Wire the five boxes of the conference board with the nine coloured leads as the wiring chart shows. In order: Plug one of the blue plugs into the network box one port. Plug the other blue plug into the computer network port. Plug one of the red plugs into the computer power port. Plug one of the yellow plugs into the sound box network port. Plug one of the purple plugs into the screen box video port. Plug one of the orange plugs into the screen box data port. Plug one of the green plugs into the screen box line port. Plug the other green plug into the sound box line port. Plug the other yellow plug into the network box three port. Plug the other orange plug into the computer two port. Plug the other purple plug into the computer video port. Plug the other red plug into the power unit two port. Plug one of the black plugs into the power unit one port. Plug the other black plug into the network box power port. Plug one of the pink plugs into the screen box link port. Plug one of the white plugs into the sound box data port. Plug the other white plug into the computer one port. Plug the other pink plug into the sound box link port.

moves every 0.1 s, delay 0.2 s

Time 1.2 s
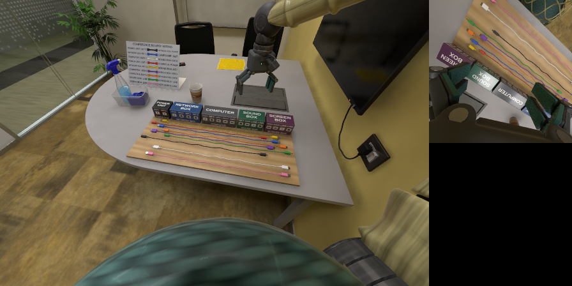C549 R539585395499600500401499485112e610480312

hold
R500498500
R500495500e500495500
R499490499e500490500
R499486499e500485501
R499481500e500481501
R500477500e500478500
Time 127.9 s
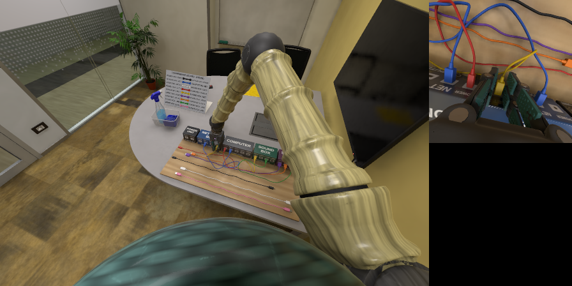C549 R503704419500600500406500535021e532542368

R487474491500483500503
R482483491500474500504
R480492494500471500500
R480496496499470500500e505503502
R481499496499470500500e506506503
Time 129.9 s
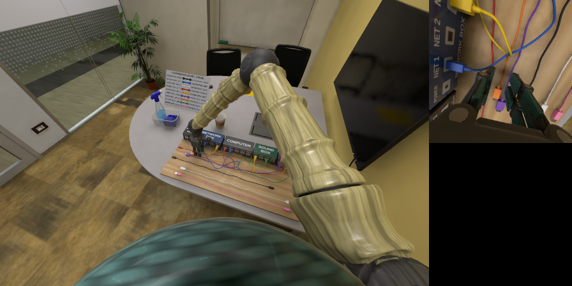C549 R473705411500600500465500406032e532552370

R501500500
hold
R500500500500500500482
R499502499
R498504499
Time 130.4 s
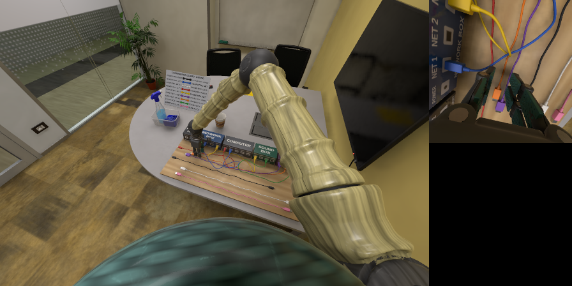C549 R473706411500600500465500406031e531552370

R497505499500499500500
R497505499
R499505499
R500505500
R500505500e503505501
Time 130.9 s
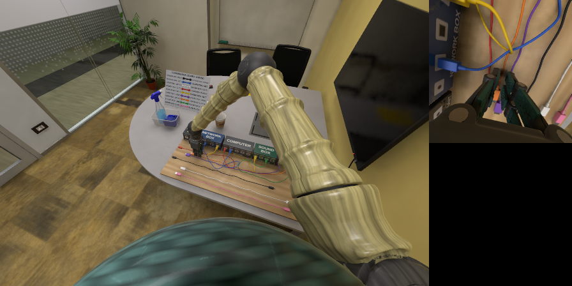C549 R472708410500600500466500406014e530554370

R500505500
R500506500
R499506500
R499505499
R500500500
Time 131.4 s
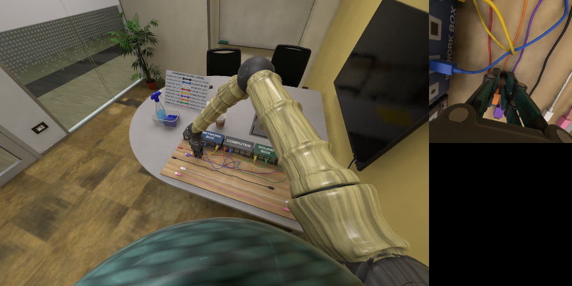C549 R472712411500600500466500406014e530558370

R500500500
hold
hold
hold
hold
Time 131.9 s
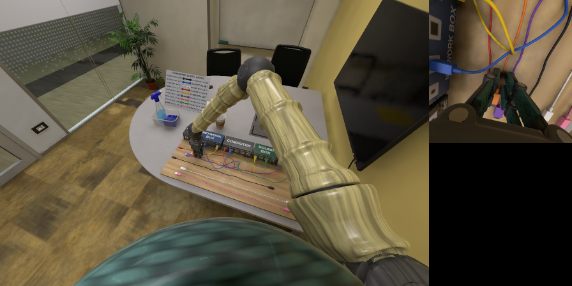C549 R472712410500600500466500406014e530558370

R499500500500500500486
hold
hold
hold
R501499500
R501499501
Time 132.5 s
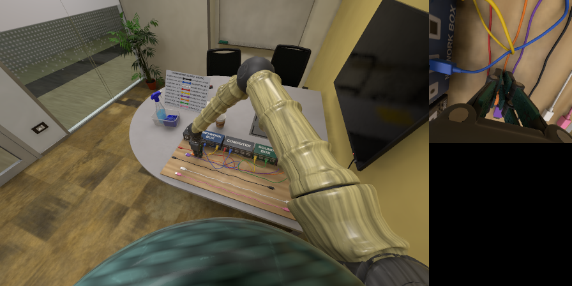C549 R472712411500600500466500406006e530558370

R502498504
R503499508
R503500509500500500518
hold
R500499501
